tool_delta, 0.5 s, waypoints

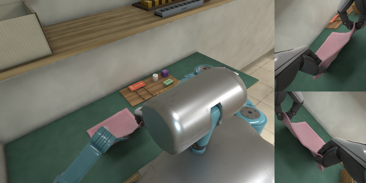R -15 698 534, 0 100 0, -69 0 72, 0, tips 17 43 123, 22 57 126, 5 54 124. L -176 696 427, 0 100 0, 40 0 -92, 0, tips 16 -37 126, 20 -53 126, 5 -48 126. Base. Camera 794, -4 66 75, 100 6 0

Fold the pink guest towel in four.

R498509500504500499500t500514494i498487495m499498499 L497494500495500499500t501474490i500515494m500508496
